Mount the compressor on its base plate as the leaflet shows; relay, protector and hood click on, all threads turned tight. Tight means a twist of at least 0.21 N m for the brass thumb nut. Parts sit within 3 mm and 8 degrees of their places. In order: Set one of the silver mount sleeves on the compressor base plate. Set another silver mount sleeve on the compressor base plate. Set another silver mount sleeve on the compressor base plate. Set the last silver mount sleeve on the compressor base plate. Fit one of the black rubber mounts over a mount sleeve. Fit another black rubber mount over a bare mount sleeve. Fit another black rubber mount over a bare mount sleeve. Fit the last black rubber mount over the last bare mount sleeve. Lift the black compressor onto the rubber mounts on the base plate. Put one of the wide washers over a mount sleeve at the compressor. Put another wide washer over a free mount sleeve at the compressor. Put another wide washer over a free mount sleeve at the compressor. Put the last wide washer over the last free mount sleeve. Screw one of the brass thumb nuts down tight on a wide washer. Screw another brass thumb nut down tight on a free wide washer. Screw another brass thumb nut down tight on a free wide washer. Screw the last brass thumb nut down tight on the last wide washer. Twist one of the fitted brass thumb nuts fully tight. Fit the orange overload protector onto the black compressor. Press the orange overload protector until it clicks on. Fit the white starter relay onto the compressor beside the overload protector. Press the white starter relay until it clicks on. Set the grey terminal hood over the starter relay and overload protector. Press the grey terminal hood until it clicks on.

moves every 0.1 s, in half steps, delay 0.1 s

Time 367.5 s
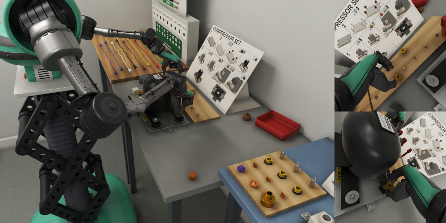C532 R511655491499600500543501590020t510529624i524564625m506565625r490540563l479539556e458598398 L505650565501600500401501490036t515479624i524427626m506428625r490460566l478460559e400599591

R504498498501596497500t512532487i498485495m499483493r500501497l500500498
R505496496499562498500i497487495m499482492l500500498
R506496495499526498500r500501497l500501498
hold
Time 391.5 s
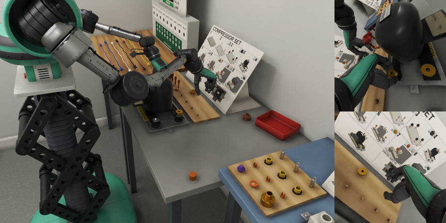C532 R540650525500600500586500551036t514521624i524572625m506573625r490540566l479539559e470602442 L493654542500600500428500569023t521471624i524430625m505436624r491459558l478459553e402592595

L496500497500414500500i500498500m501497500
L499498498501408497500i500501500
L501496497501406497500
L504496498501412497500t494498500i499503500m501501501r500500508l501502506
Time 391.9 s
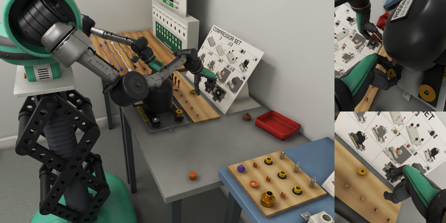C532 R540650525500600500586500551036t514521624i524572625m506573625r490540566l479539559e470602442 L492655541499600500403499523029t521474624i524428625m506432625r491459558l478459553e397599592

L503496501502438499500t494496500i499505500m500503501
L501496502502466499500i500505500m500504500l500501505
Lt499499500i500505500m500500499
Lt501489497i499505498m500505498r499500499l500499500
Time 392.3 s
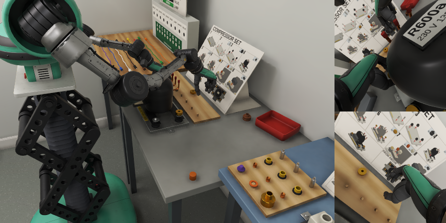C532 R540650525500600500586500551036t514521624i524572625m506573625r490540566l479539559e470602442 L493655541499600500402499478025t516472625i524432626m506433626r491460566l479461559e397606584

Lt502476492i498511497m500511496r499500497l501499498
L500498500500506500500t503472489i498513495m499514495
L500498500500538500500i498514495m499512495r500500497l501500497
L500500500500576500500t503472489i498515495m500513495r500500497
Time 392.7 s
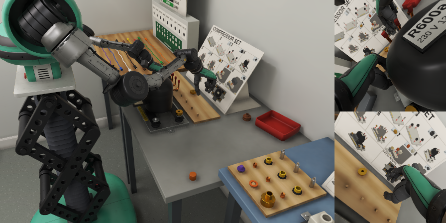C532 R540650525500600500586500551036t514521624i524572625m506573625r490540566l479539559e470602442 L492655541500600500402499478021t516470624i524433625m506435625r490459564l479460558e397606584

L500500500500596500500t502470488i498516495m500513495l500500498
L500500500498598501500t499469487i497517495m500514495r500500497l500500498
L500500500498596501500t496470487l500500498
L500500500497592499500t493471487r500499497l500499498
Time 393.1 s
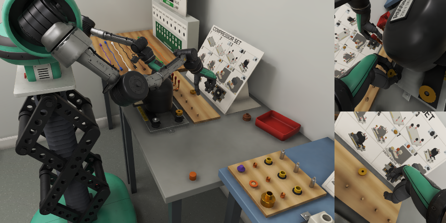C532 R540650525500600500586500551036t514521624i524572625m506573625r490540566l479539559e470602442 L493655541499600501407499537018t524468624i524434625m505437624r490460561l479460555e398597593

L499498498497562499500t490472487i499518494r500499497l500499498
L497498499498528501500
L496498497500508500500t486472487m502510495r500499498l500499498
hold
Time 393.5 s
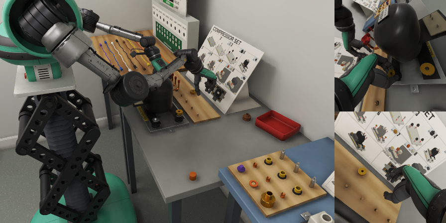C532 R540650525500600500586500551036t514521624i524572625m506573625r490540566l479539559e470602442 L493654541500600500432500573016t527467623i523433625m504439624r490459557l478459552e403592596

Lt484472487r500499499
hold
Lt485472487i497515495m500515494r500499499
L501498502500498500500t494485495i498508498m500509497r500499500
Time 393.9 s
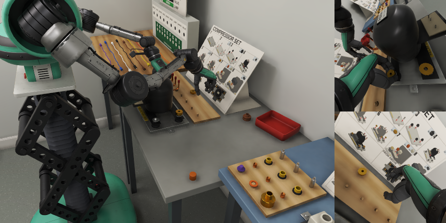C532 R540650525500600500586500551036t514521624i524572625m506573625r490540566l479539559e470602442 L492654541500600500432500573016t524467623i525436625m505435625r490458556l478458551e403592596

L501498502500494500500t500499500i500501500m500501500r500501500
L501498502500492500500t501501500i500499500m501499500r500501500
L501500502t500501500i500498500
L501500502501482502500t499501500i500498500m501498500
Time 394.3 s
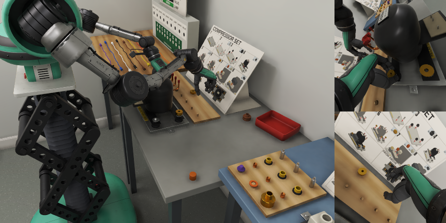C532 R540650525500600500586500551036t514521624i524572625m506573625r490540566l479539559e470602442 L493654541501600500429501570019t526469624i525434625m505434625r490458556l478458551e403592596

L498500501501450502500t499502500i500498500m500498500
L497500499501424502500t498504500i500497500m500496500
L499500498500412500500i500497499
L501498497501410497500t500502500m500499500
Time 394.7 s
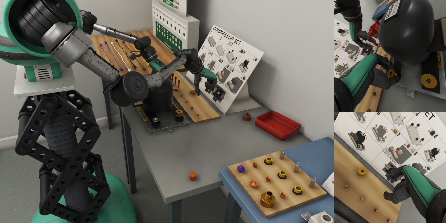C532 R540650525500600500586500551036t514521624i524572625m506573625r490540566l479539559e470602442 L492655541499600500411499546025t525471624i525431625m505431625r490458556l478458551e399594595

L502498499501408497500t496503500i499501500r500502503l500501504
L502498499502422499500t491498501i499503501m501505500r500501510l501502509
L501498497502452499500l501502508e508524470
L499500498502480499500t494500500i499505500m501505500
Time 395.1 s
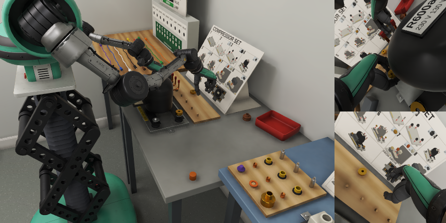C532 R540650525500600500586500551036t514521624i524572625m506573625r490540566l479539559e470602442 L493654541500600499402500481027t518474624i524431626m506432625r490460562l478460557e398605585

L500500500500494500500t498502500i500506500m500505500
Li500506500m500505500
Lt500493499i499503499m500502499
L497500499501518502500t502479494i498508497m500507496r500500498l500500498
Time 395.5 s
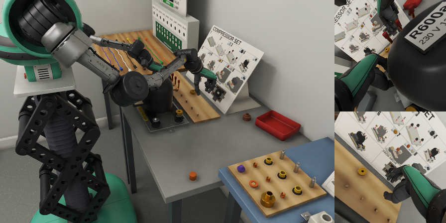C532 R540650525500600500586500551036t514521624i524572625m506573625r490540566l479539559e470602442 L493654541500600499403500476025t515475625i524435626m506436626r490459566l479461560e398605585

L497502499501556502500t503468488i498513494m499513493r500500497
L497502499500586500500t504467487i498517494m499515493l501500497
L497500499498598501500t502469487i498518493m499515493r500500497
L498500496498598501500t498470488i497520493m500513494r500500497l501499497
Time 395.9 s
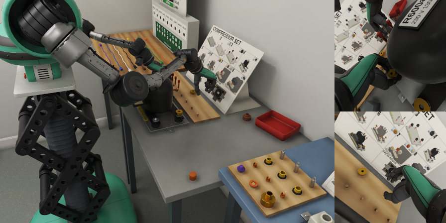C532 R540650525500600500586500551036t514521624i524572625m506573625r490540566l479539559e470602442 L493655542500600501400500510019t519470624i524433625m506438624r490459563l479461558e397600591

L498500496498598501500t494472488i497521493
L497498495497584499500t490472489r500500497l500500498
L495498494497548499500t486473488i497522492m501508496l500500498
L494498492498518501500t484473488m501507497r500499497l500500498
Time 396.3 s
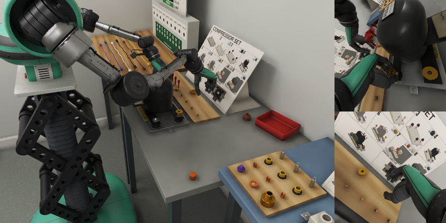C532 R540650525500600500586500551036t514521624i524572625m506573625r490540566l479539559e470602442 L493655542500600500427500568015t528468623i525433626m505442623r490460560l479460555e403591597

hold
Lt482473488l500499498
R497498504500502500500 L494498492500502500500t491483494i499514496m501504498l500500499
R491498518500506500500 L494498492500496500500t498497499i500503499m500501499r500500501l500500501
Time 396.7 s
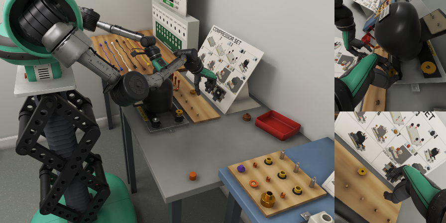C532 R540650525500600500586500551036t514521624i524572625m506573625r490540566l479539559e470602442 L493655542500600500431501573015t527468623i523432626m504442623r491459557l479460552e404590596

R484498536500514500500 L494498492501492502500t500501500i500499500m500499500
R476498556500522500500 Lt499501500i500499500m500498500
R469498570500528500500 L491492491t499502500i500498500m500497500
R467498575500528500500 L489476492t499502500i500498500m500497500
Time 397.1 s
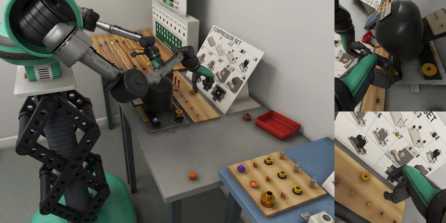C532 R537650532500600500590500543036t514521624i524572625m506573625r490540566l479539559e469602449 L493654542500600500428500570019t529469623i524430626m504441624r491459558l479460553e403591596

R469496570500526500500e491480573 L480464494498500501500t496505500i499497499m501492500r500500502l500500502
R476496556501522497500e501474557 L450464502500496500500t492505501i500498500m501493500r500502503l500501504
R484498536499514498500e504476536 L424476512500492500500t491504501i500501500m503494500r500502503
R493498517500506500500e503486516 L413488517500488500500t492502501i500503500m502497501r500502503l501501504
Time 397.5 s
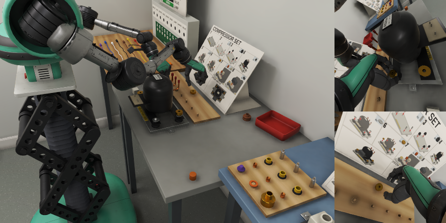C532 R531650546500600500597500526036t514521624i524572625m506573625r490540566l479539559e467598464 L489649542500600500428500569029t524474623i523427625m504433624r491459560l478460555e400588600

L417496517499490503500i500503500r500500502l500500502
L433500512499492503500t497501500r500500502l500500502
L454500506l500500501
L479500503500498500500r499500502
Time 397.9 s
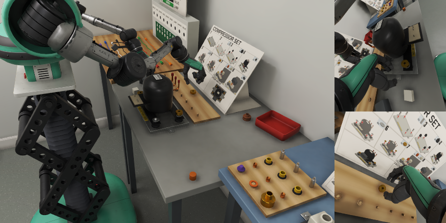C532 R530650548500600500597500523036t514521624i524572625m506573625r490540566l479539559e467597466 L472647545500600500423500564031t516476624i523430626m506430625r491461563l478461559e385583606

Lt499500500
Lr500499501
Lr500499501
hold
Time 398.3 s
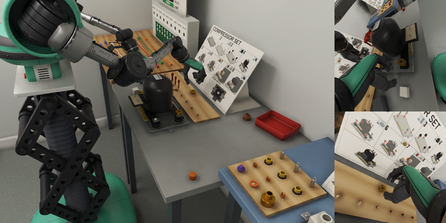C532 R531650548500600500597500523036t514521624i524572625m506573625r490540566l479539559e467597466 L469647546500600500422500563031t515476624i523430626m506430625r490461565l479461559e382582607

hold
R500522500e501498502
R500546500e503494505
R500556500e503492507
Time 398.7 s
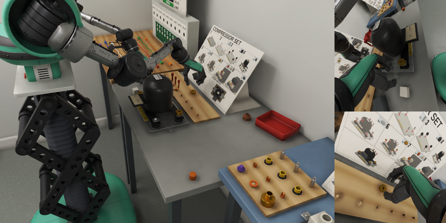C532 R531653548500600500597500523036t514521624i524572625m506573625r490540566l479539559e467597466 L469647546500600500422500563031t515476624i523430626m506430625r490460566l479461559e383582607

R500548500t501502500i500498500m500497500e504490509
R498534501t501504500i500496500m500495500e503492507
R498518501t500504500i500496500e503494505
Rt500504500i500496500m500495500e504496503
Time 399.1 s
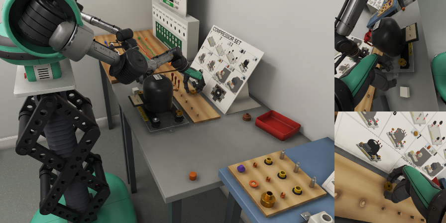C532 R531662548500600500597500523030t515524624i524569625m506569625r490540566l479539559e468595468 L470647546500600500422500563031t515476624i523430626m506430625r490460566l479461559e383582606

R500502500t500503500i500496500m500495500
Rt500503500i500496500m500495500
Rt500499500i500496500m500501500
Ri500495500
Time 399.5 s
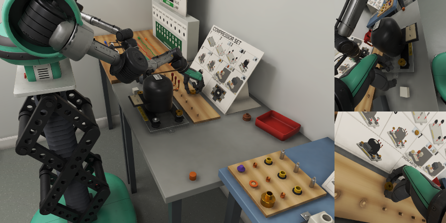C532 R531662548500600500597500523024t515526624i524565625m507566626r490540566l479539559e468594468 L469647546500600500422500563031t515476624i523430626m506430625r490460566l479461559e383582606

Rt501507498i499498499m500495498
R500494500t502520495i498493497m499489496r500500497l500501498
R500486500t502521494i498493497m499489496l501500497
R499468498t501521494i499491497m499489496r500500497l501500497
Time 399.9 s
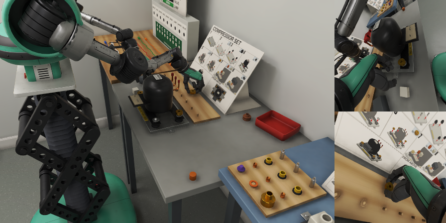C532 R531662548500600500597500523020t515528624i523562624m506565625r490540565l479539558e468594468 L469647546500600500422500563031t515476624i523430626m506430625r490460566l479461559e383582606

R501454493t501521493i499490497m500488495r500500497l501501497e520494477
R502440472r500500497l500500498
R504436447t502523492i498490497m500487495r500500497l500500498
R503448419500502500500t502526491i498489496m499485494r500500497l500500498
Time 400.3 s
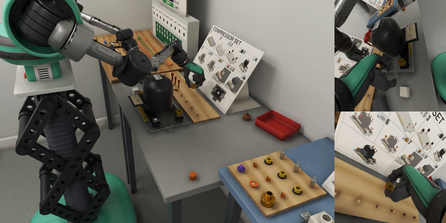C532 R531652545500600500597500523019t515528624i524561625m506565625r490540561l479540555e472594463 L469648546500600500422500563031t515476624i523430626m506430625r490460566l479461559e383582606

R503462401t503529489i498487495m499483493l500501498
R504472392t503531488i498486495r500501498l500501498
R504474392498502501500r500501498l500501498
R498476394
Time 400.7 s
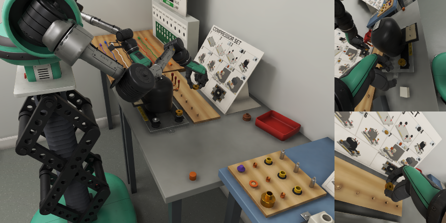C532 R532644525501600501598499522019t515529624i524561624m506564625r491540558l479540552e475597442 L470647546500600500422500563031t515476624i523430626m506430625r490460566l479461559e383582607

R489482394
R471490398t502531487r499501499l500501499
R451498406500502500500
R431508420
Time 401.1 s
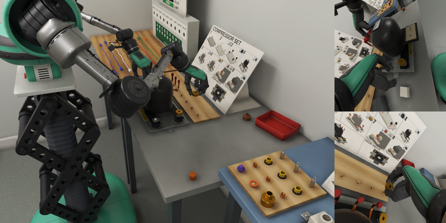C532 R528641504500600500598500521019t515529624i524561625m506565625r490541557l478541551e472597421 L470647546500600500422500563031t515476624i523430626m506430625r490460566l479461559e383582607

R417516433t503530488m499482492r500502499
R409522444499502503500
R407526449
R406526452e463488442
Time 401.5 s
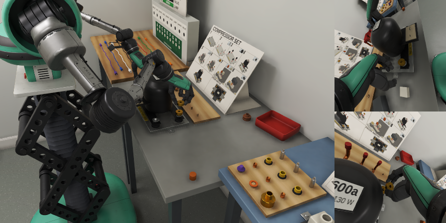C532 R510644491500600500598500520018t514529624i524561625m505565625r490543556l478542551e464597404 L469647546500600500422500563031t515476624i523430626m506430625r490460566l479461559e383582607

R410526455e465484446
R425520463e471486458
R445514473e477490471
R471508485500502500500e489494485
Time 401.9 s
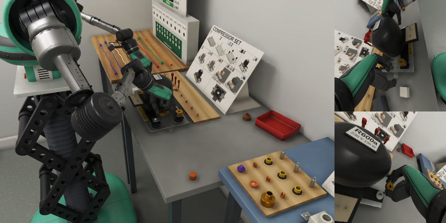C532 R492649482500600500598500520018t514529624i524561625m505565625r490543556l478542551e456594392 L469647546500600500422500563031t515476624i523430626m506430625r490460566l479461559e383582607

hold
L500500500
hold
hold
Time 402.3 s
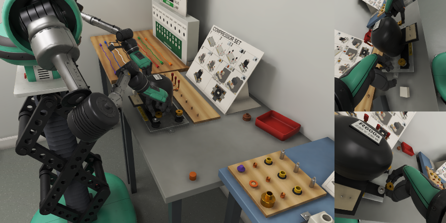C532 R491650481500600500598500519018t514529624i524561625m505565625r490543556l478542551e455593391 L469647546500600500422500563031t515476624i523430626m506430625r490460566l479461559e383582607

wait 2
R490500507498500501500
R482502513497500499500
R480506514497500499500
R483508510
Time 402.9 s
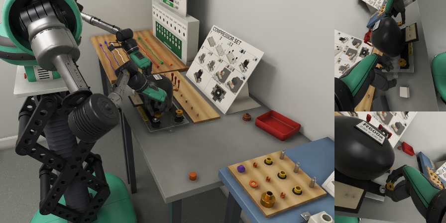C532 R489650482500600499598500519018t514529624i524561625m505565625r490543556l478542551e455595392 L469647546500600500422500563031t515476624i523430626m506430625r490460566l479461559e383582607

R491510504
R499510498
R505508496t502530488i498487495m500481491
R505506496t501523492i498491497m501485493
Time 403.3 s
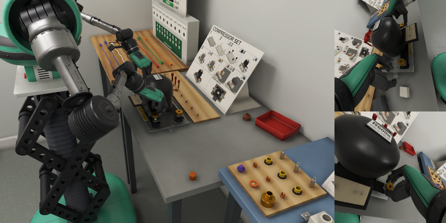C532 R487652484500600499598500519018t514529624i524561625m505565625r490543556l478542551e454597394 L469647546500600500422500563031t515476624i523430626m506430625r490460566l479461559e383582607

R502506499t501520493i499492497m501486493
R499504503
R498502501t501521493m499486494
Rt502523492
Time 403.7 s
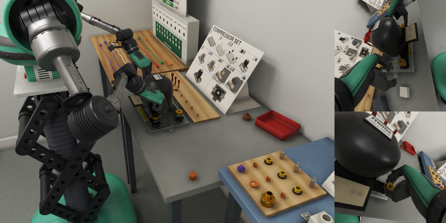C532 R488654483500600499598500519019t514528624i524561624m507565625r490543556l478542551e454597394 L469647546500600500422500563031t515476624i523430626m506430625r490460566l479461559e383582607

Rt502521493i498493498
hold
R498498501500506500500
R500500500500534500500
R500500500500560500500t502517495i499493498m499488495
